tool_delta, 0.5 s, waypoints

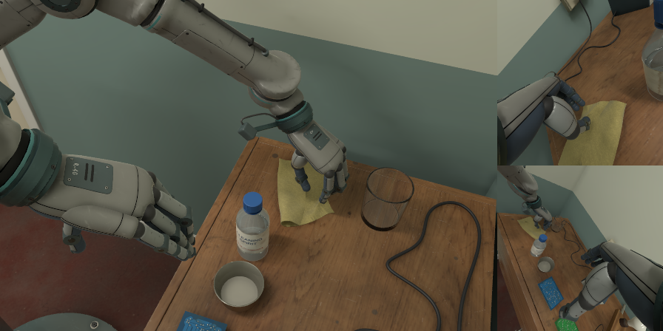R -125 418 278, 0 100 0, 99 0 15, 93, tips 15 -10 122, 21 103 119, 4 105 123, -13 105 119, -28 101 98. L 117 664 539, 2 100 -1, -80 2 60, 23, tips 15 -30 121, 21 -69 123, 4 -68 123, -13 -68 120, -27 -70 108. Camera 709, 0 74 67, 100 1 0

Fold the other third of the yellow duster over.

R500500500500500500500 L493490529500500509503t500503501i500501500m500499500r500500500l500500500
